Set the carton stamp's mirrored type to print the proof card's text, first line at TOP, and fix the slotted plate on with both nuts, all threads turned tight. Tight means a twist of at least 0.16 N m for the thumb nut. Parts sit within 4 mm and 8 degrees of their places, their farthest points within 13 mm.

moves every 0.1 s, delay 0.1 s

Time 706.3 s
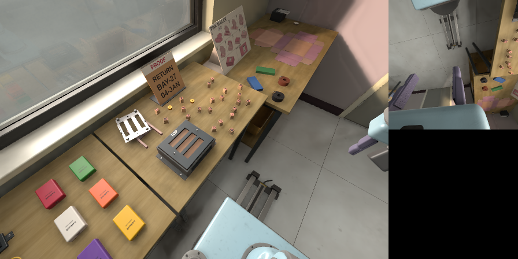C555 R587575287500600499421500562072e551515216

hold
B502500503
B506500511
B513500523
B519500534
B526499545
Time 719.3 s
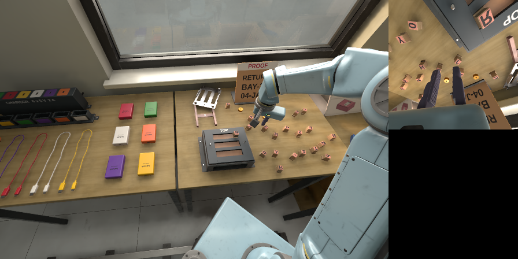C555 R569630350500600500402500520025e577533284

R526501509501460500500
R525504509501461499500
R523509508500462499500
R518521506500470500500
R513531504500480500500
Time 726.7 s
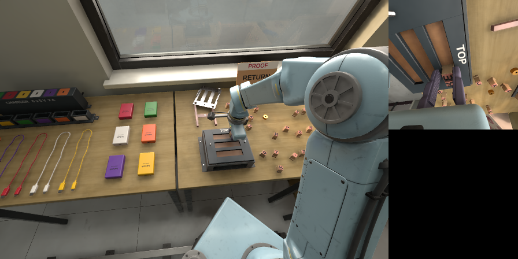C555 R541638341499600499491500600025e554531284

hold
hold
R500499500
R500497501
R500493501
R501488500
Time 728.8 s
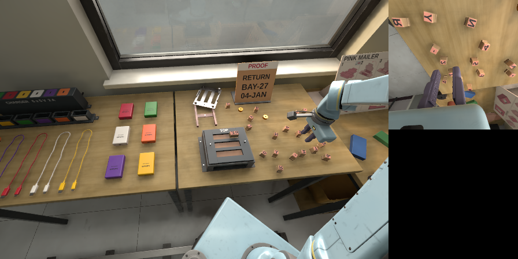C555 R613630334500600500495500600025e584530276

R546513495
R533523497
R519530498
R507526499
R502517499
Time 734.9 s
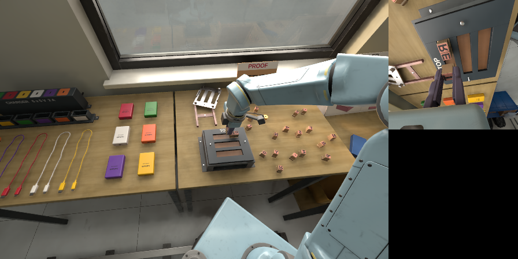C555 R538630336499600498509499400018e578533283

R501509500
R501511500
R500512500
R500511500
R500509500
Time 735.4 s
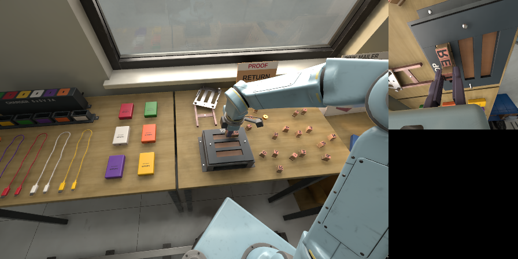C555 R538635337500600499510499400018e577534285

R500506500
R502504500
R504503500
R503502500
R500502500
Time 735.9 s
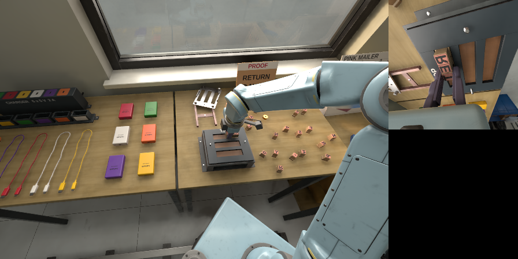C555 R539638337500600499510499400018e577536287

R500502500
hold
hold
R500501500500500500510
R500501500500500500507
hold
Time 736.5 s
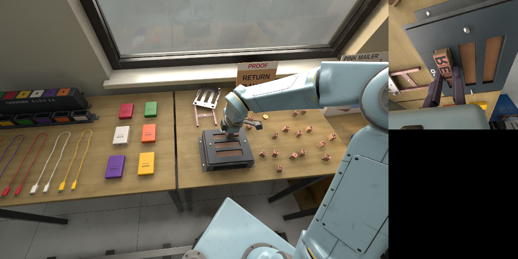C555 R539639337500600499510499400023e577536287

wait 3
R500499499
R500497499
R500492499
R500487501
R501482506500504500500
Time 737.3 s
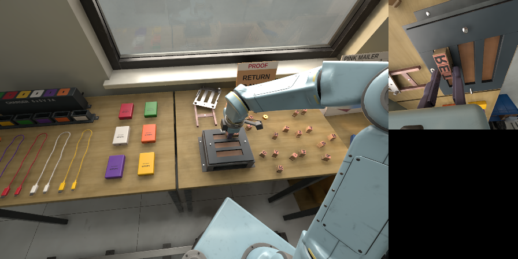C555 R539636336500600499510499400025e577534285

R501482513500510500500
R502489525500519500500
R503496536500527500500
R504500544500533500500
R504501547500536500500
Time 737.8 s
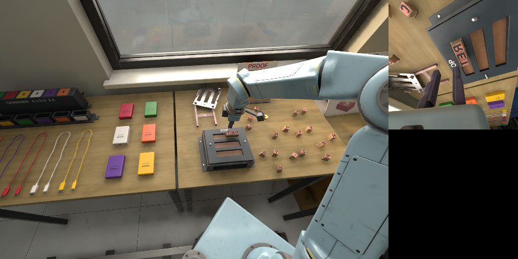C555 R540630347500600499483499402025e576536288

R504501549500537499500
R505501550500538499500
R505500550501538500500
R504501549501537500500
R504506547501536500500e488536530
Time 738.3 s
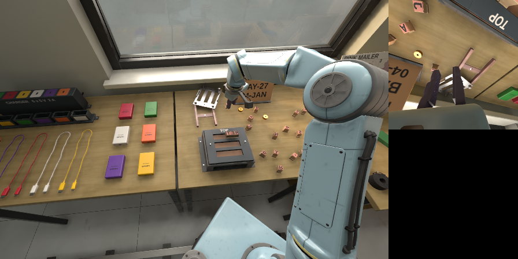C555 R542630374500600499422500437025e568549303

R503513543501533500500e487539529
R503523532500524500500e488536523
R501529520500515500500e493530518
R502526510501507500500
R501518503
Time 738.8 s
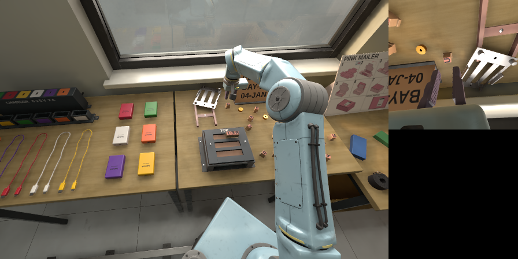C555 R544639393500600499401500484025e562568317

R499508500
R500502500500500500500
R500500500
hold
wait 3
R501506499500501500500
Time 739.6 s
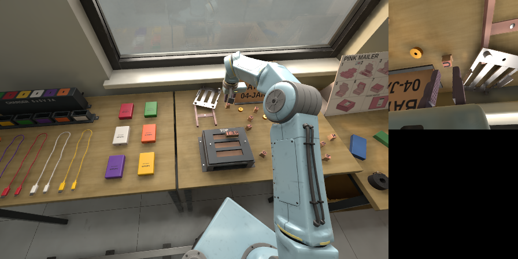C555 R544644394500600500401500486025e562570318

R501512499
R501516499
R500516500
R500513500
R500509500500500500491
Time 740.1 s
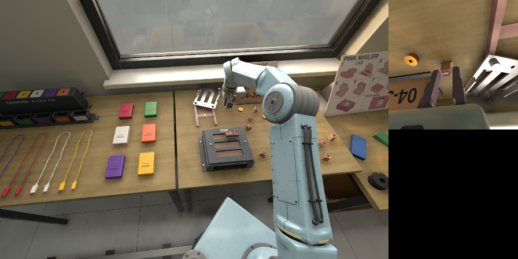C555 R544651394500600500401500487025e563572319

R502505500
R503503500
R502501500
R500501500500500500494
hold
